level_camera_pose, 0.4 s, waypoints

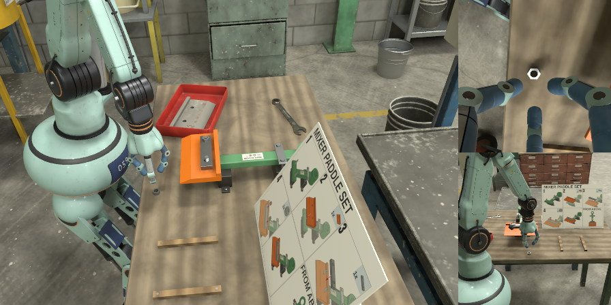R -243 706 814, 1 100 0, 96 -1 -29, 33, tips 0 -24 147, 22 13 147, -21 12 146. Base. Camera 783, -3 62 78, 100 4 0
R439677454501600500596499471033t500500500i500500500m500500500 B500500500

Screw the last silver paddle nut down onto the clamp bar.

R439692454501600500596499472030t500501500i498499500m501499500
